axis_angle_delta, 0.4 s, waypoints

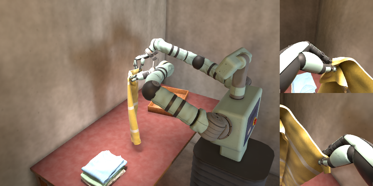R 641 -51 488, -6 40 -92, 89 44 13, 0, tips 13 32 106, 19 42 105, 4 42 106. L 567 107 513, 86 -4 -52, -11 -99 -11, 0, tips 16 -29 106, 18 -43 106, 3 -38 103. Base. Camera -215 1124 1151, 51 -70 -50, -82 -57 -2

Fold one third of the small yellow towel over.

right position: -0.1 -0.7 0.4; rotation: -0.78 -0.61 0.10 2.8; thumb: 0.2 2.2 -0.9; index: -0.3 -1.4 -0.7; middle: 0.0 -0.7 -0.4
left position: 0.1 0.0 -0.7; rotation: 0.95 0.26 -0.19 11.6; thumb: -0.1 -2.7 -1.0; index: -0.3 1.6 -0.7; middle: 0.1 0.3 -0.2
base: 0.0 0.0 0.0
